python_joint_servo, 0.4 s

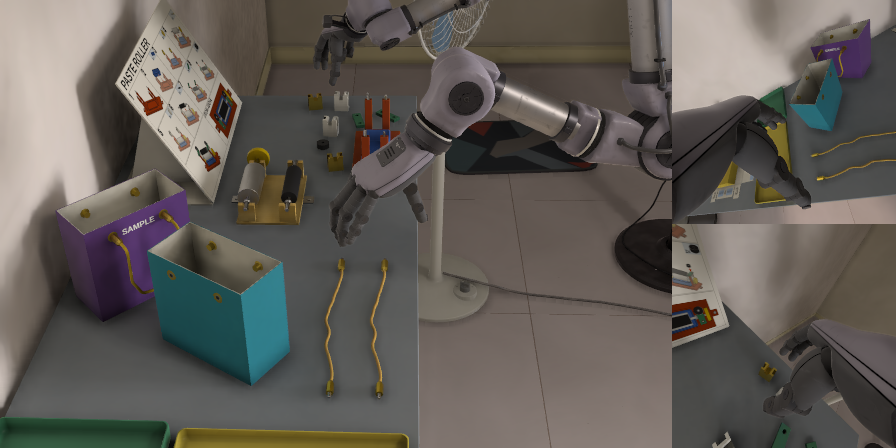R joints -23 26 92 -17 -57 109, 316 -526 107, 25 3 -97, 13 -99 0, 67, tips 15 6 125, 24 88 126, 5 88 125, -11 40 66, -27 38 60. L joints -12 18 131 12 -81 12, 400 320 287, 0 0 -100, -100 0 0, 96, tips 15 12 123, 26 -105 124, 5 -106 125, -16 -106 122, -40 -102 103. Torso joints 663. Base. Camera 653 1379 1041, -15 -81 -57, -98 20 -3
right.servo_j([-0.410, 0.462, 1.604, -0.300, -1.000, 1.901])
right.gripper.move(0.067)
right.move_thumb(0.015, 0.006, 0.125)
right.move_index(0.024, 0.088, 0.126)
right.move_middle(0.005, 0.088, 0.125)
right.move_ring(-0.011, 0.040, 0.066)
right.move_little(-0.027, 0.038, 0.060)
left.servo_j([-0.207, 0.316, 2.285, 0.208, -1.411, 0.210])
left.gripper.move(0.096)
left.move_thumb(0.015, 0.012, 0.123)
left.move_index(0.026, -0.105, 0.124)
left.move_middle(0.005, -0.106, 0.125)
left.move_ring(-0.016, -0.106, 0.122)
left.move_little(-0.040, -0.102, 0.103)
torso.move(0.663)
base.move(0.000, 0.000, 0.000)

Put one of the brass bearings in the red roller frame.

right.servo_j([-0.313, 0.460, 1.448, -0.303, -1.010, 2.053])
right.move_index(0.025, 0.087, 0.126)
right.move_middle(0.005, 0.087, 0.125)
right.move_little(-0.027, 0.038, 0.059)
